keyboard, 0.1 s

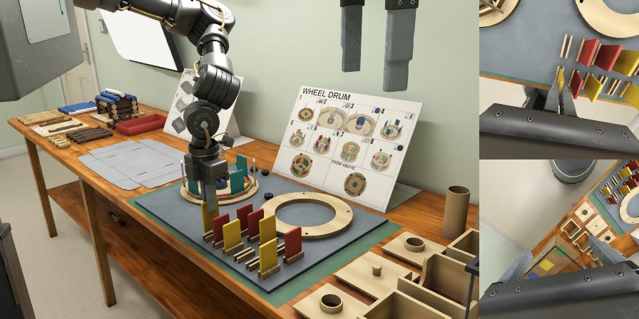R 135 81 464, 0 100 0, -10 0 99, 110. L -99 453 909, 0 100 0, 63 0 -77, 5. Base. Camera 552, -2 35 94, 100 6 0

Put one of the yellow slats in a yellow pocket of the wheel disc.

L> a2 r22 w5 x5
